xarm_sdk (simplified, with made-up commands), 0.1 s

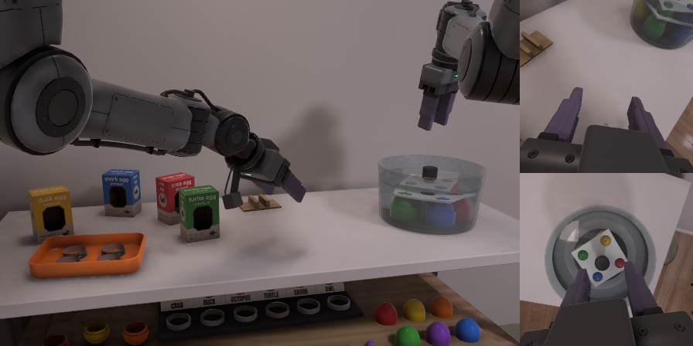R 561 -424 223, 26 0 -97, 41 -91 11, 46. L 487 -72 113, 45 -62 -64, -81 -59 0, 61. Base. Camera -351 161 371, 94 -21 -25, -22 -98 0
right.set_servo_cartesian([561.2, -423.9, 223.0, 173.6, -13.5, 25.7])
right.set_gripper_position(417)
left.set_servo_cartesian([487.4, -72.2, 112.7, -180.0, -50.2, -54.1])
left.set_gripper_position(553)
base.move(0.0, 0.0, 0.0)

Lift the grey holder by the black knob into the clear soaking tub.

finish()
